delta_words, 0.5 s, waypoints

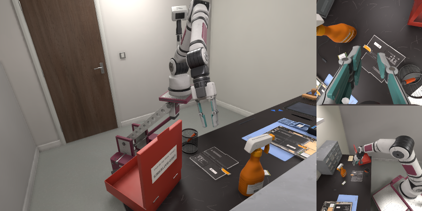R 172 332 597, 13 92 -37, -87 28 41, 30. Camera 1413, -3 38 92, 100 8 0

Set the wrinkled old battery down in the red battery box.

R right 34 down 142 away 23 tipaway 2 ccw 8 tipleft 13
